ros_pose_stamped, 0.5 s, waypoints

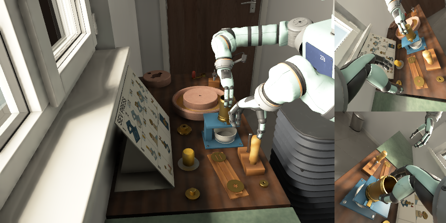R 451 45 173, -1 -1 -100, 12 99 -1, 46, tips 12 10 105, 18 69 105, 3 69 105. L 466 332 251, 0 0 -100, -58 81 0, 58, tips 13 -4 105, 18 -74 106, 4 -75 105. Base. Camera 668 903 661, 0 -86 -52, -100 3 -5
right_pose: {position: {x: 0.4514, y: 0.0450, z: 0.1730}, orientation: {x: -0.058, y: -0.998, z: 0.005, w: 0.003}}
right_gripper: {position: 0.0463}
right_thumb: {thumb_x: 0.0123, thumb_y: 0.0101, thumb_z: 0.1045}
right_index: {index_x: 0.0181, index_y: 0.0690, index_z: 0.1051}
right_middle: {middle_x: 0.0033, middle_y: 0.0689, middle_z: 0.1050}
left_pose: {position: {x: 0.4656, y: 0.3321, z: 0.2507}, orientation: {x: 0.305, y: -0.952, z: 0.001, w: 0.001}}
left_gripper: {position: 0.0578}
left_thumb: {thumb_x: 0.0127, thumb_y: -0.0042, thumb_z: 0.1047}
left_index: {index_x: 0.0179, index_y: -0.0742, index_z: 0.1057}
left_middle: {middle_x: 0.0036, middle_y: -0.0749, middle_z: 0.1054}
base: {forward: 0.0000, left: 0.0000, turn_left: 0.000}

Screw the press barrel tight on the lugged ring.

right_pose: {position: {x: 0.4514, y: 0.0470, z: 0.1730}, orientation: {x: -0.533, y: -0.846, z: 0.003, w: 0.004}}
right_gripper: {position: 0.0311}
right_thumb: {thumb_x: 0.0142, thumb_y: 0.0185, thumb_z: 0.1041}
right_index: {index_x: 0.0173, index_y: 0.0623, index_z: 0.1050}
right_middle: {middle_x: 0.0032, middle_y: 0.0664, middle_z: 0.1049}
left_pose: {position: {x: 0.4655, y: 0.3326, z: 0.2515}, orientation: {x: 0.311, y: -0.950, z: 0.001, w: 0.003}}
left_gripper: {position: 0.0584}
left_thumb: {thumb_x: 0.0128, thumb_y: -0.0036, thumb_z: 0.1047}
left_index: {index_x: 0.0179, index_y: -0.0744, index_z: 0.1056}
left_middle: {middle_x: 0.0037, middle_y: -0.0751, middle_z: 0.1055}
base: {forward: 0.0000, left: 0.0001, turn_left: 0.000}
